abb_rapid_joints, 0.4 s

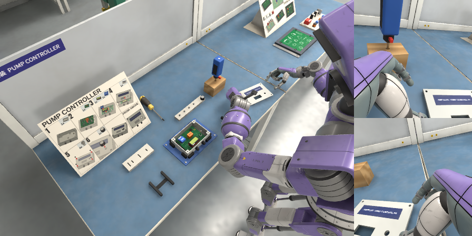R joints -2 28 47 87 86 -63 -11, 336 -481 48, 35 62 -70, 88 -47 2, 36, tips 15 12 124, 15 82 125, 6 44 74, -10 40 66. L joints 65 1 -78 77 27 -34 78, 431 -274 72, -22 -67 -71, -95 32 -1, 36, tips 15 -12 124, 15 -82 125, 6 -44 74, -10 -40 66. Torso joints 476. Base. Camera 214 596 1006, 35 -48 -80, -82 -57 -2
T_ROB_R: MoveAbsJ [-2.0,28.0,46.5,87.4,86.1,-62.7,-10.6], vmax, fine, tool0;
T_ROB_R: g_MoveTo 35.9;
T_ROB_R: Set_thumb [14.7,12.0,124.2];
T_ROB_R: Set_index [15.2,81.8,125.2];
T_ROB_R: Set_middle [6.0,43.8,74.3];
T_ROB_R: Set_ring [-9.7,40.3,66.4];
T_ROB_L: MoveAbsJ [64.9,0.8,-78.5,77.3,27.4,-33.9,78.2], vmax, fine, tool0;
T_ROB_L: g_MoveTo 36.1;
T_ROB_L: Set_thumb [14.8,-11.5,124.3];
T_ROB_L: Set_index [14.9,-81.7,125.3];
T_ROB_L: Set_middle [6.1,-43.6,74.3];
T_ROB_L: Set_ring [-10.0,-40.2,66.3];
Set_torso [476.2];
Set_base [0.0,0.0,0.0];

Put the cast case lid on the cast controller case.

T_ROB_R: MoveAbsJ [-1.8,27.8,46.2,87.0,85.9,-62.4,-11.1], vmax, fine, tool0;
T_ROB_R: g_MoveTo 35.6;
T_ROB_R: Set_thumb [14.7,11.8,124.2];
T_ROB_R: Set_index [14.7,81.6,124.9];
T_ROB_R: Set_middle [6.0,43.8,73.7];
T_ROB_R: Set_ring [-9.7,40.3,66.5];
T_ROB_L: MoveAbsJ [71.8,-5.7,-89.2,61.7,47.2,-20.3,65.4], vmax, fine, tool0;
T_ROB_L: g_MoveTo 36.2;
T_ROB_L: Set_thumb [14.9,-11.4,124.3];
T_ROB_L: Set_index [15.4,-82.2,125.2];
T_ROB_L: Set_middle [6.0,-43.6,75.0];
T_ROB_L: Set_ring [-10.0,-40.2,66.8];
Set_base [0.1,-0.2,0.0];
